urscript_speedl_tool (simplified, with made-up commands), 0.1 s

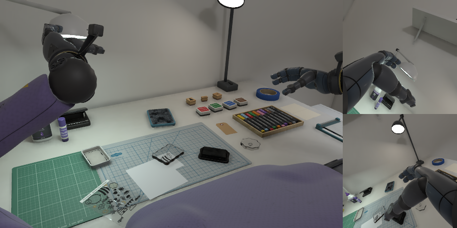R 307 261 699, -91 41 7, 8 1 100, 83, tips 17 -11 104, 26 92 107, 7 92 107. L -201 131 595, 20 15 97, 93 29 -23, 83, tips 17 11 104, 26 -92 107, 7 -92 107. Camera 535, 1 45 89, 100 -2 0

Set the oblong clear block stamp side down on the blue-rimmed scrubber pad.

right: speedl(in_tool([0.009, -0.017, 0.061, 0.26, -0.33, -0.44]), a=5)
right: rq_move(0)
right: set_thumb([0.000, 0.000, 0.000])
right: set_index([0.000, 0.000, 0.000])
right: set_middle([0.000, 0.000, 0.000])
left: speedl(in_tool([0.000, 0.000, 0.000, 0.00, 0.00, 0.00]), a=5)
left: rq_move(0)
left: set_thumb([0.000, 0.000, 0.000])
left: set_index([0.000, 0.000, 0.000])
left: set_middle([0.000, 0.000, 0.000])
